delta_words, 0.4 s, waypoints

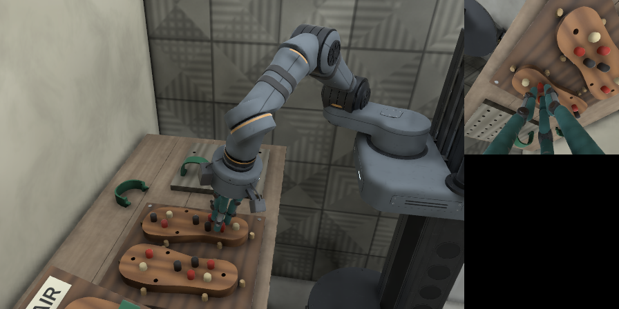R -29 592 650, -20 96 19, -27 13 -95, 19. Camera 648, 0 54 84, 100 0 0

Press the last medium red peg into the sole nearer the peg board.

R down 5 away 1 tipaway 0 close 4
